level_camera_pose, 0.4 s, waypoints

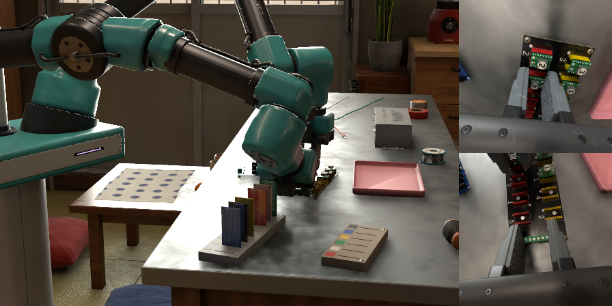R 120 397 1324, 28 61 74, 93 0 -36, 29. L 149 396 1444, 0 100 0, 93 0 -36, 19. Camera 426, 0 25 97, 100 1 0
R530599581528561574593500464029 L537599611500600500593500464019

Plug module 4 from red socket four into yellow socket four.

R530601581528561574594500465000 L537598611500600500593500464000
